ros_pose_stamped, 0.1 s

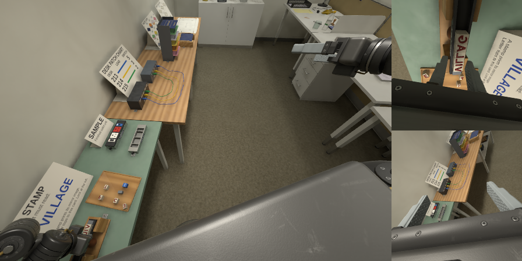R 419 -453 640, 91 18 -36, 4 -93 -37, 110. L 280 385 131, 23 14 -96, 49 84 24, 34. Camera 120 -23 845, 57 -19 -80, -32 -95 0
right_pose: {position: {x: 0.4189, y: -0.4533, z: 0.6397}, orientation: {x: -0.821, y: 0.084, z: -0.539, w: 0.167}}
right_gripper: {position: 0.1100}
left_pose: {position: {x: 0.2799, y: 0.3848, z: 0.1308}, orientation: {x: 0.264, y: 0.954, z: 0.101, w: 0.095}}
left_gripper: {position: 0.0342}

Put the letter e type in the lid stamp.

right_pose: {position: {x: 0.4192, y: -0.4533, z: 0.6395}, orientation: {x: -0.821, y: 0.084, z: -0.539, w: 0.167}}
left_pose: {position: {x: 0.3122, y: 0.3520, z: 0.1299}, orientation: {x: 0.372, y: 0.913, z: 0.115, w: 0.121}}
